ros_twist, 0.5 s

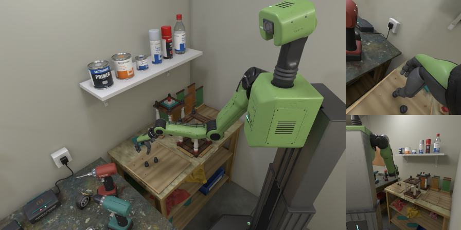R 623 -232 173, 8 11 -99, 93 -36 3, 41, tips 15 19 124, 24 74 125, 6 75 125, -10 40 66. Base. Camera 349 641 1067, 8 -81 -58, -100 -6 -5

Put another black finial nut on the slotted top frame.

twist: {linear: {x: -0.082, y: -0.109, z: -0.158}, angular: {x: -0.17, y: 0.12, z: 0.03}}
gripper: {position: 0.041}
thumb: {thumb_x: 0.000, thumb_y: 0.000, thumb_z: 0.000}
index: {index_x: 0.000, index_y: 0.000, index_z: 0.000}
middle: {middle_x: 0.000, middle_y: 0.000, middle_z: 0.000}
ring: {ring_x: 0.000, ring_y: 0.000, ring_z: 0.000}
cmd_vel: {linear: {x: 0.000, y: 0.000}, angular: {z: 0.000}}
